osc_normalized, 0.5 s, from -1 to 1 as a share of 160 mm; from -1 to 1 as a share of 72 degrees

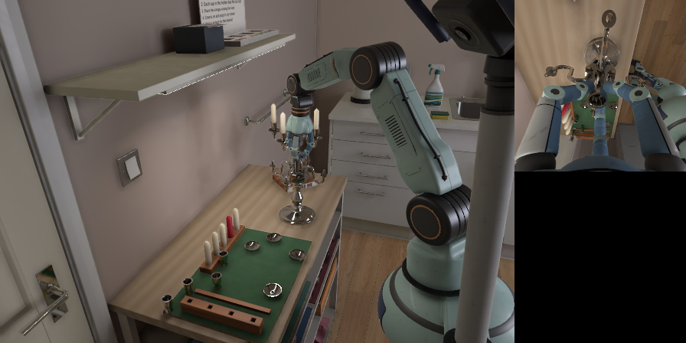R 436 -349 253, 4 0 -100, -89 46 -3, 21, tips 0 -19 146, 12 7 146, -20 11 146. Base. Camera 82 816 775, 37 -82 -43, -92 -39 -4

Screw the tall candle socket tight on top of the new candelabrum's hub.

[-0.003, 0.021, 0.013, -0.002, 0.006, 0.109, 0.59, -0.006, -0.091, 0.032, 0.123, 0.038, 0.058, -0.132, 0.068, 0.051, 0.000, 0.000, 0.000]
